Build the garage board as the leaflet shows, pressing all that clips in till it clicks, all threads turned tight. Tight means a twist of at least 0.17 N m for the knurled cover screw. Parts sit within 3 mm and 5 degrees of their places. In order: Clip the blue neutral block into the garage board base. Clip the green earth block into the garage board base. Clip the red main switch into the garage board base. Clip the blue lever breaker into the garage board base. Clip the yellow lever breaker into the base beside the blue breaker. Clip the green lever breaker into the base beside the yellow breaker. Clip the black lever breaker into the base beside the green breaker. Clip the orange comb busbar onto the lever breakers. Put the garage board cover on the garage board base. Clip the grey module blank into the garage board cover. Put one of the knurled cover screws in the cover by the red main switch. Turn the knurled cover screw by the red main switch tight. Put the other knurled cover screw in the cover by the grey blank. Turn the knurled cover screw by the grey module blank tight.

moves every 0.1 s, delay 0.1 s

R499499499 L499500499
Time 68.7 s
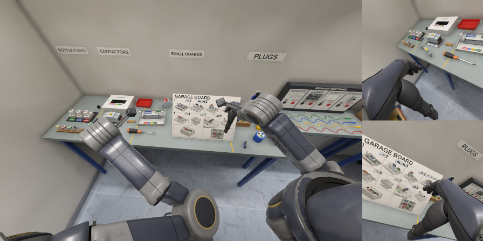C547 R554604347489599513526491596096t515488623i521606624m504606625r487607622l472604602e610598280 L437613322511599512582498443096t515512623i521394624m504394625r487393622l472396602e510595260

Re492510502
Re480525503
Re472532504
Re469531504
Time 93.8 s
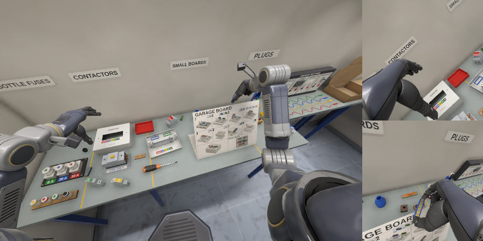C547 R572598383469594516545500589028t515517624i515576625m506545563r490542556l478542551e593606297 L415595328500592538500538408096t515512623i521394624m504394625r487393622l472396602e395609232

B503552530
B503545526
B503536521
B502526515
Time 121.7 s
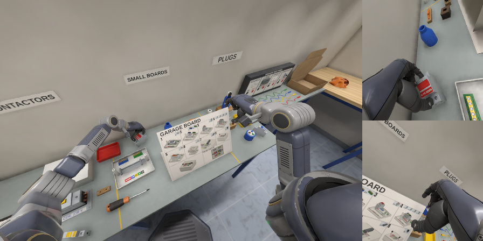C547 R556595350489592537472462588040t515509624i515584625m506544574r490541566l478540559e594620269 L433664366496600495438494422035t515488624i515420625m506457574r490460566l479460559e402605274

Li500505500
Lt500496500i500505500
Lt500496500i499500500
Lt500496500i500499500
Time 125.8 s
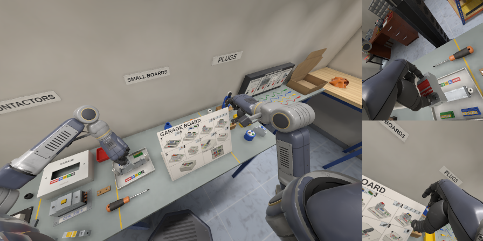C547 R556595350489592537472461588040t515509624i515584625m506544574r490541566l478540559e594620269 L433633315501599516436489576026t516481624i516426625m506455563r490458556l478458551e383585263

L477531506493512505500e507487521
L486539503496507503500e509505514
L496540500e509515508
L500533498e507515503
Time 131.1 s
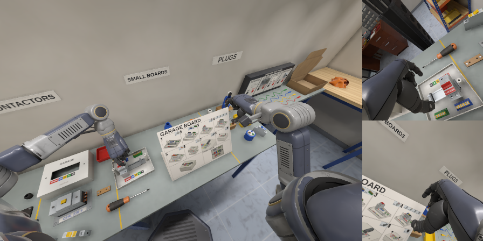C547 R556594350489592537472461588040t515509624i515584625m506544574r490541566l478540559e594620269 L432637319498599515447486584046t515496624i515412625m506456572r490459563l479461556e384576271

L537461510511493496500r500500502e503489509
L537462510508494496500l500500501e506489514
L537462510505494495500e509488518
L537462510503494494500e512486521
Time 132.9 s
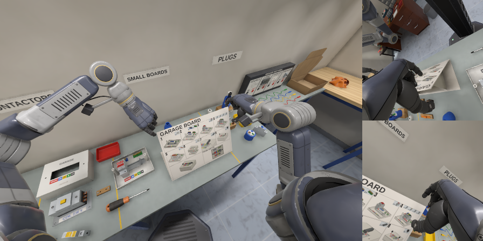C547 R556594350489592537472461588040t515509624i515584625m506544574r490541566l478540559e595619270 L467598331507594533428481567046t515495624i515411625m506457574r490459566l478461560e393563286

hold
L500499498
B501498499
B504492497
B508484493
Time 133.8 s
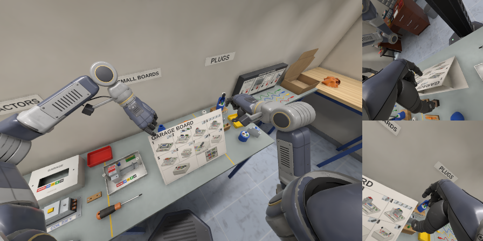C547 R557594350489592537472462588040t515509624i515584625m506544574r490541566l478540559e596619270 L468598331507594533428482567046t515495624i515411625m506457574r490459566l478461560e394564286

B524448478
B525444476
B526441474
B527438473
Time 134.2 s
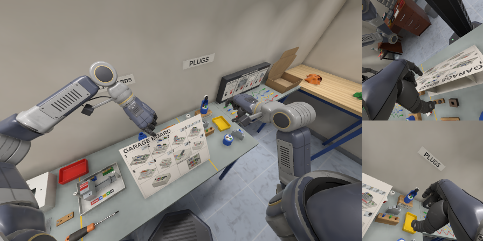C547 R556594350489592537472462588040t515509624i515584625m506544574r490541566l478540559e599619271 L467598331507594533428482567046t515495624i515411625m506457574r490459566l478461560e397564289

B528437473
B528438473
B527440474
B525443475
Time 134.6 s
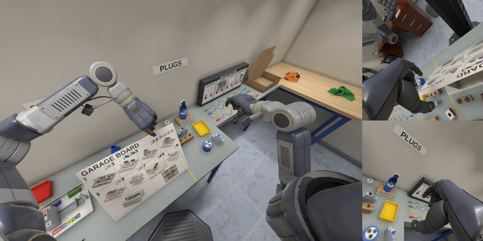C547 R556594350489592537472462588040t515509624i515584625m506544574r490541566l478540559e594619269 L467598331507594533428481567046t515495624i515411625m506457574r490459566l478461560e392564285

B523447477
B521453480
B519459483
B516466485
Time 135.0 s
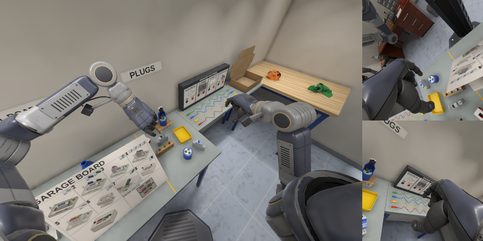C547 R556594349489592537472461588040t515509624i515584625m506544574r490541566l478540559e594619269 L467598330506594533428481567046t515495624i515411625m506457574r490459566l478461560e391563285

B512474488
B508482492
B504490496
hold
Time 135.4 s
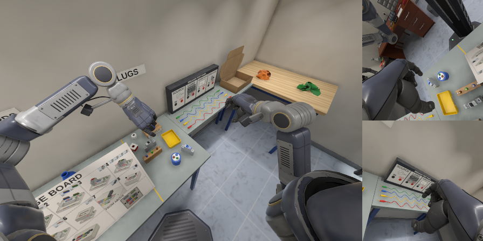C547 R555594349489592537472462588040t515509624i515584625m506544574r490541566l478540559e593619269 L466598330506594533428481567046t515495624i515411625m506457574r490459566l478461560e391563284

hold
hold
hold
L502500501
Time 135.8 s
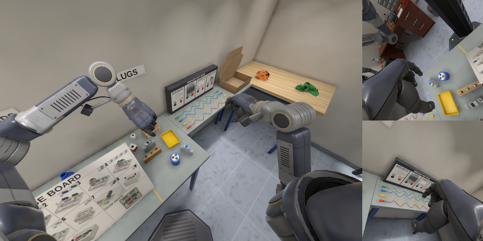C547 R556594350489592537472461588040t515509624i515584625m506544574r490541566l478540559e595619270 L467598331507594533428481567046t515495624i515411625m506457574r490459566l478461560e393564286

hold
hold
hold
hold
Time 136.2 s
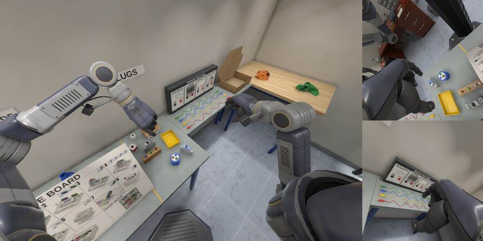C547 R556594350489592537472462588040t515509624i515584625m506544574r490541566l478540559e594619269 L467598331507594533428481567046t515495624i515411625m506457574r490459566l478461560e392564285

hold
L506507501500499499500
L514515504500498498500
L522523506499496497500
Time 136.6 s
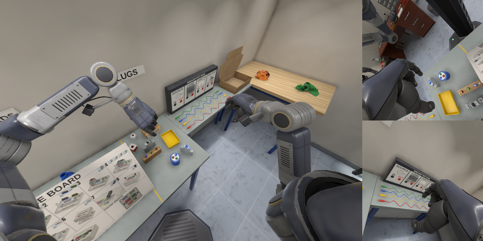C547 R556594350489592537472461588040t515509624i515584625m506544574r490541566l478540559e595619270 L468600331507594533427482566046t515495624i515411625m506457574r490459566l478461560e393564286

L529530508499495496500e514518511
L532535510498495496500e517517513
L534536510497494497500
L535537511496493499500
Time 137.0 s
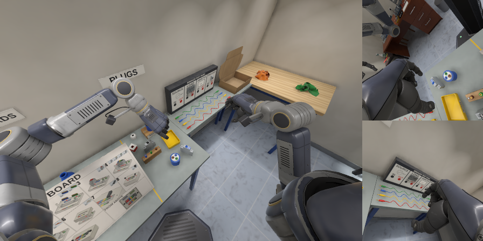C547 R556594350489592537472462588040t515509624i515584625m506544574r490541566l478540559e595619270 L480612335510594532422487562046t515495624i515411625m506457574r490459566l478461560e399571291

L535537511493493500500
L535536511491492502500
L535537512489492505500e544507521
L535537512488492506500e550506520
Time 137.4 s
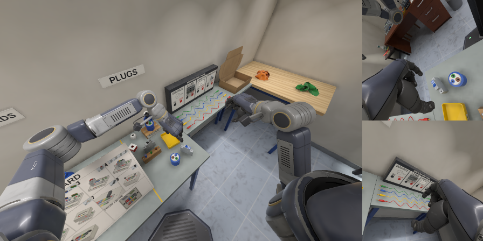C547 R556594350489592537472462588040t515509624i515584625m506544574r490541566l478540559e595619270 L495629340506597522416493554046t515495624i515411625m506457574r490459566l478461560e413579299

L532538511488492506500e552509515
L524540507491494504500e545513508
L515539504495496502500
L505531501498498501500
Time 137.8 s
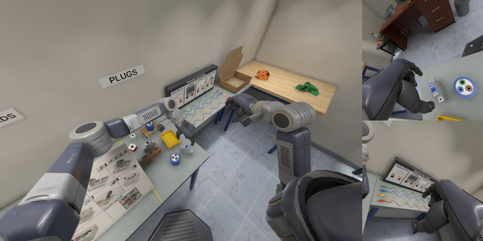C547 R556594349489592537472462588040t515509624i515584625m506544574r490541566l478540559e594619269 L509649345495600504411494545046t515495624i515411625m506457574r490459566l478461560e437585305

L500521499
L499510499
L499503499
hold
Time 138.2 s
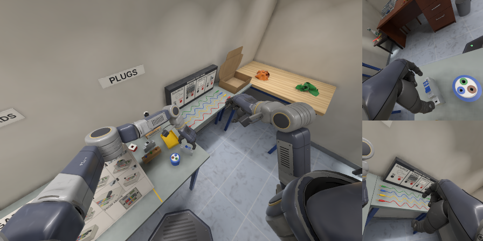C547 R556594349489592537472461588040t515509624i515584625m506544574r490541566l478540559e594619269 L510657345495600502410494544046t515495624i515411625m506457574r490459566l478461560e440588305

hold
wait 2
L499498499
hold
L499498499
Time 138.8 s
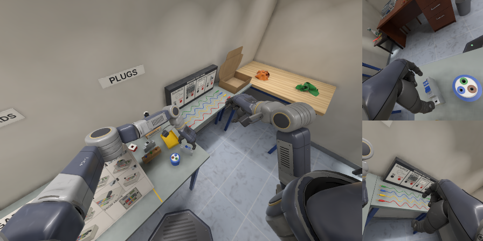C547 R556594350489592537472461588040t515509624i515584625m506544574r490541566l478540559e594619269 L510657345495600503410494544046t515495624i515411625m506457574r490459566l478461560e440588304

hold
hold
hold
L500507500t500495500i500506500
L501515501
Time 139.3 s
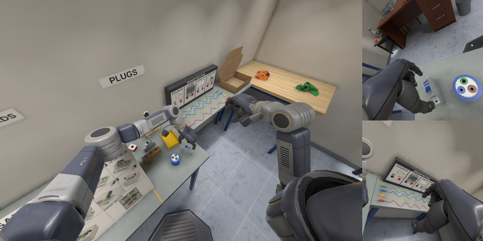C547 R556594350489592537472461588040t515509624i515584625m506544574r490541566l478540559e594619269 L510657345495600503410494544046t515495624i515411625m506457574r490459566l478461560e440588304

L501517500t500495500i500506500
L500513499t500496500i500506500
L499507498t500496500i500506500
Lt500496500i500505500
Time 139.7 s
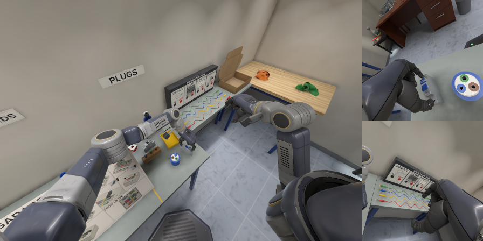C547 R556594350489592537472462588040t515509624i515584625m506544574r490541566l478540559e594619269 L510663346495600502410494544037t515490624i515419625m506457574r490459566l478461560e443591304

Lt500496500i500505500
Lt500496500i500504500
Lt500496500i500505500
Lt500496500i500499500
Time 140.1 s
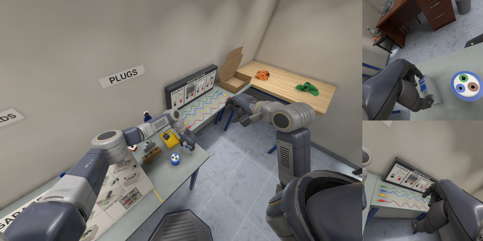C547 R556594350489592537472461588040t515509624i515584625m506544574r490541566l478540559e594619269 L510664346495600503410494544029t515485624i515425625m506457574r490459566l478461560e443591304

L499499499t500499500i500501500
Lt501495499i501505499r500500499l500500499
Lt501491499i501511499m500500497r500500497l501500498
Lt501488498i501513498l501499497
L499497499m500500497r500500497
L499489499t500486498i501513497m500500497r500500497l501499497
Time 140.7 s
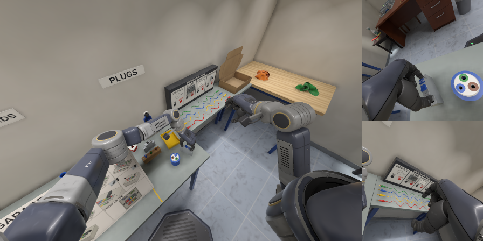C547 R556594350489592537472461588040t515509624i515584625m506544574r490541566l478540559e594619269 L510664346495600503410494544026t515483624i515427625m506457571r490459564l479461558e443591304

L500478499m500500497e493488505
L500466498m500500497r500500497l500500498
L498456498t501486498m500500497l500500498
L497449497500499500500m500500497r500499497l500500498
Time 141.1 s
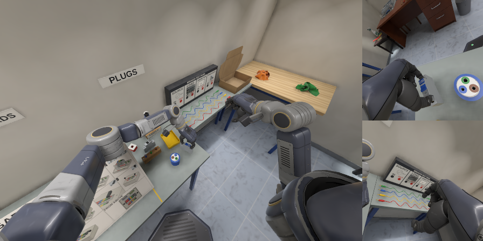C547 R556594349489592537472462588040t515509624i515584625m506544574r490541566l478540559e594619269 L510655346495600503410494544025t515482624i515427625m506457568r490459561l479460555e440586305

L495448495500498500500e483476504
L486452489500494500500m500499498r500499497l500499498e471477500
L477457483500489500500e458481493
L469464478500485500500
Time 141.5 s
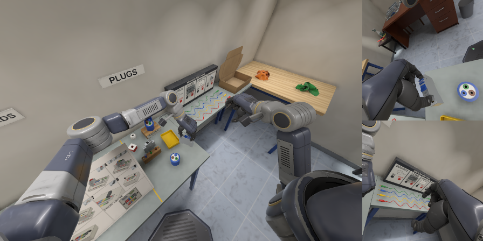C547 R556594349489592537472461588040t515509624i515584625m506544574r490541566l478540559e594619269 L508634344494600503409494540026t515482624i515427625m506457565r490459558l479460552e430577306

L464469474499483500500m500499498r500499499l500499499
L463472473499482500500
L464474473500482500500e454488472
L465474472500482500500e457485469
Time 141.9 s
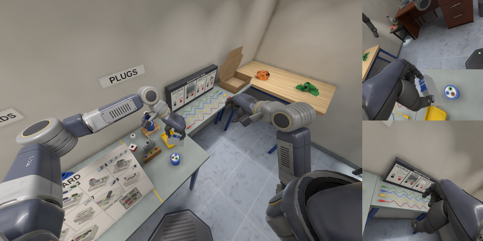C547 R556594350489592537472461588040t515509624i515584625m506544574r490541566l478540559e595619269 L493619334494600501401494516026t515482624i515427625m506455563r490458556l478458551e408572297

L464474472499481500500e461484466
L464474473499481500500e463485462
L464473473499482500500e466485459
L464474473499482500500e471485457
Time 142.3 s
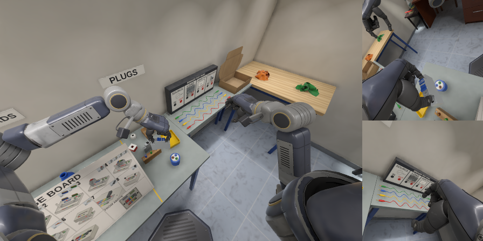C547 R556594350489592537472461588040t515509624i515584625m506544574r490541566l478540559e594619269 L478608322494600500401494487026t515482624i515427625m506455562r490458556l478458551e389565282

L464474473500482500500e473486453
L464474474500482500500e477487449
L464474474499483500500e482487448
L467476476499484500500
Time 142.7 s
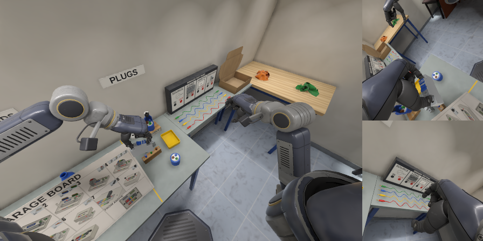C547 R556594350489592537472462588040t515509624i515584625m506544574r490541566l478540559e595619269 L462597311495600499408495460026t515482624i515427625m506455562r490458556l478458551e378559260

L472479479500486500500
L478483483500489501500
L483488487499491501500
L491493493
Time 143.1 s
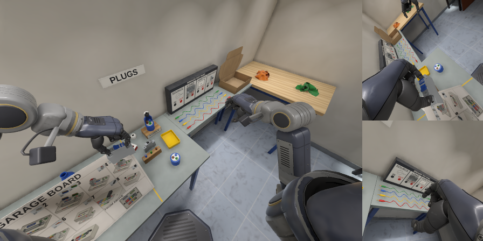C547 R556594350489592537472461588040t515509624i515584625m506544574r490541566l478540559e595619270 L449588302495600498419495442026t515482624i515427625m506455562r490458556l478458551e374556241

hold
hold
hold
hold
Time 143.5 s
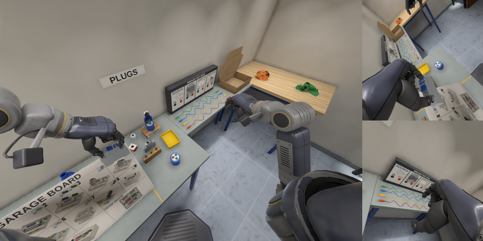C547 R556594350489592537472462588040t515509624i515584625m506544574r490541566l478540559e595619270 L447586300495600496421494438026t515482624i515427625m506455562r490458556l478458551e373556237

hold
hold
L501500499
hold
L501499499
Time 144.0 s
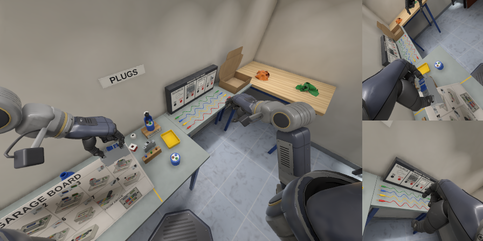C547 R556594350489592537472461588040t515509624i515584625m506544574r490541566l478540559e595619270 L447587300495600496421494439026t515482624i515427625m506455562r490458556l478458551e373556238

hold
hold
B499500503
B497501512
B493503526
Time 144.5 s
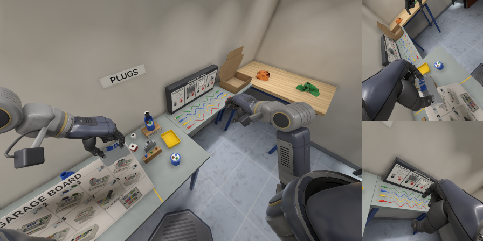C547 R556594350489592537472462588040t515509624i515584625m506544574r490541566l478540559e595619269 L447586300495600496421494439026t515482624i515427625m506455562r490458556l478458551e373556238

B489505540
B486506551
B484507560
B482507567
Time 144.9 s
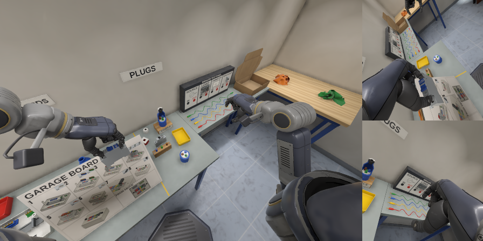C547 R556594349489592537472461588040t515509624i515584625m506544574r490541566l478540559e596619268 L447586300495600496421494439026t515482624i515427625m506455562r490458556l478458551e374556241

B481508572
B480508573
B481507573
B481507570
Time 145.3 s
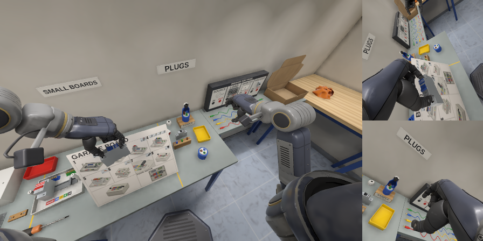C547 R556594350489592537472462588040t515509624i515584625m506544574r490541566l478540559e597619268 L447587300495600496421494439026t515482624i515427625m506455562r490458556l478458551e374556242

B483507564
B485506555
B488505544
B492504532
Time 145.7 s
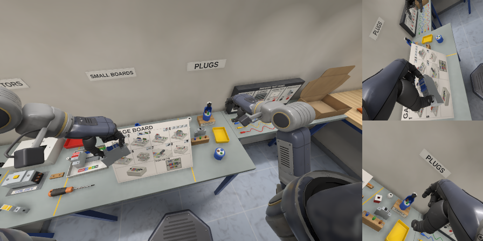C547 R556594350489592537472462588040t515509624i515584625m506544574r490541566l478540559e596619270 L447587301495600497421494439026t515482624i515427625m506455562r490458556l478458551e374556241

B495502520
hold
hold
hold
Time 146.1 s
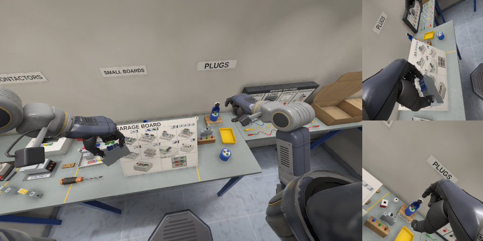C547 R556594350489592537472462588040t515509624i515584625m506544574r490541566l478540559e595619270 L447587301495600496421494439026t515482624i515427625m506455562r490458556l478458551e374556238

hold
hold
L491504502500497500500
L482510509500493500500t500486498r500499500
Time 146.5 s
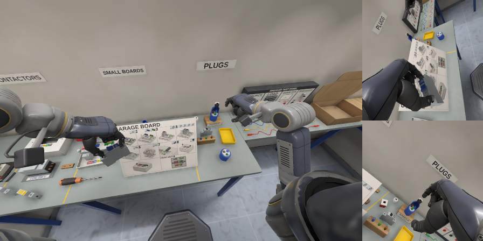C547 R556594350489592537472461588040t515509624i515584625m506544574r490541566l478540559e595619270 L446587301495600496422494437026t515482624i515427625m506455562r490458556l478458551e373556237

L474514514500489500500
L468518517500486500500e499510484
Re500499501 L463521519501485500500e501510484
L460522521501484500500e501510486
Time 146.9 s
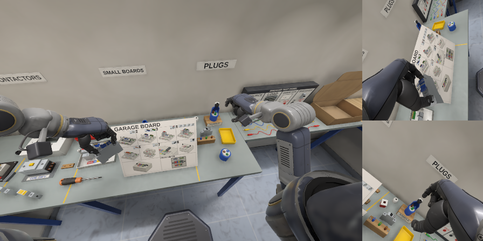C547 R556594350489592537472462588040t515509624i515584625m506544574r490541566l478540559e595619270 L434594307496600495434494425026t514482624i515427625m506455562r490457556l478458551e373560232

L459523522500483500500e501509492
L459523522500482500500e501510496
L459523522501483500500e501510497
L459522522501483501500
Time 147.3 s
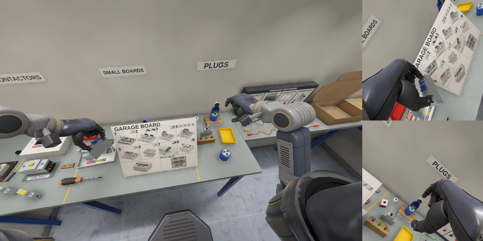C547 R556594350489592537472461588040t515509624i515584625m506544574r490541566l478540559e595619270 L416604318498600494455494411026t514482624i515427625m506455562r490457556l478458551e374564228

L460522522500483501500
L460523522500483500500
L460523522501483500500e500507508
L460522522501482501500
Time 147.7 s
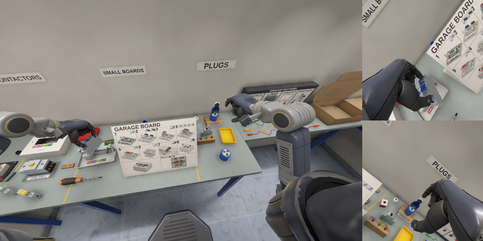C547 R556594350489592537472461588040t515509624i515584625m506544574r490541566l478540559e595619270 L398615327500600494479494402026t514482624i515427625m506455562r490457556l478458551e374569230

L460522523501482501500
L460523523501483500500
L462525521501484500500
L465529520500485501500e503511520
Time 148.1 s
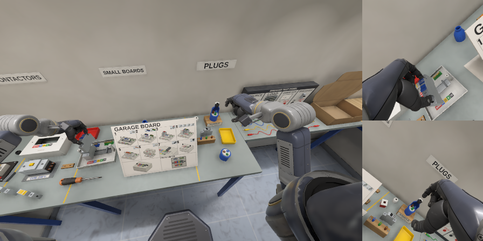C547 R556594350489592537472462588040t515509624i515584625m506544574r490541566l478540559e595619270 L378628338502600494508494401026t514482624i515427625m506455562r490457556l478458551e375574237

L473535515500488501500e504513518
L483541510501492500500e505517514
L493542505e506520509
L500539501e507520506
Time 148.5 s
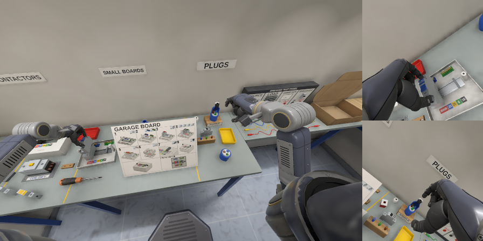C547 R556594350489592537472462588040t515509624i515584625m506544574r490541566l478540559e595619270 L369643343503600494521494402026t514482624i515427625m506455562r490457556l478458551e376579242

L502530499
L501521499
L501510500
hold
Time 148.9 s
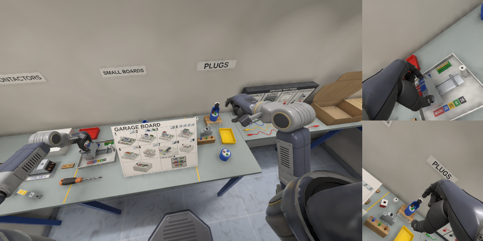C547 R556594350489592537472461588040t515509624i515584625m506544574r490541566l478540559e595619270 L369656343503600495521494402026t514482624i515427625m506455562r490457556l478458551e379587244

hold
hold
hold
hold
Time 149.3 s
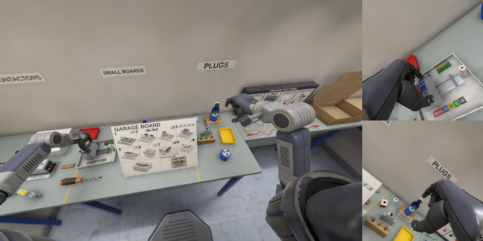C547 R556594350489592537472462588040t515509624i515584625m506544574r490541566l478540559e595619270 L369656344502600495521494402026t514482624i515427625m506455562r490457556l478458551e379587244

L501498499
hold
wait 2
L500502499500499501500
L499505499500498502500
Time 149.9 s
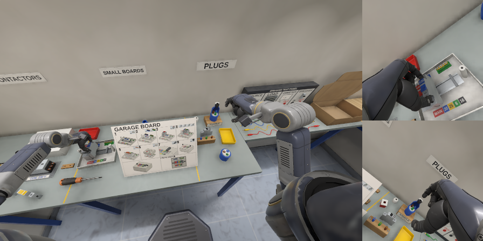C547 R556594350489592537472462588040t515509624i515584625m506544574r490541566l478540559e595619270 L369656344502600495521494402026t514482624i515427625m506455562r490457556l478458551e379587244

L500507500
L500507499
L500506499
L500504499
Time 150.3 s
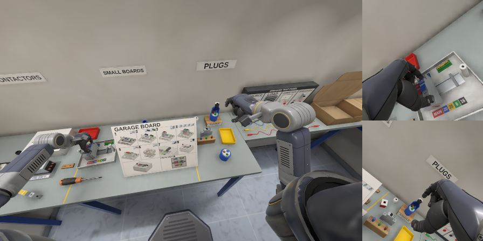C547 R556594350489592537472462588040t515509624i515584625m506544574r490541566l478540559e595619270 L369659344501600495523495403026t514482624i515427625m506455562r490457556l478458551e380588245

L501504499t502486498
L501504499
hold
hold
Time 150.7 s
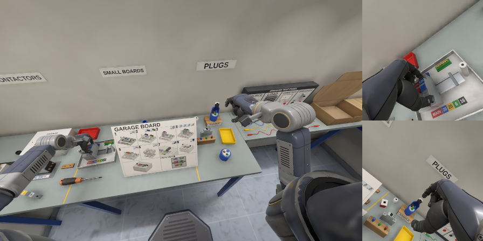C547 R556594350489592537472461588040t515509624i515584625m506544574r490541566l478540559e595619270 L369661344501600495523495403026t514482624i515427625m506455562r490457556l478458551e380590245

hold
L501502499
L501504498500499500500
L502508498
L502512497499500500500
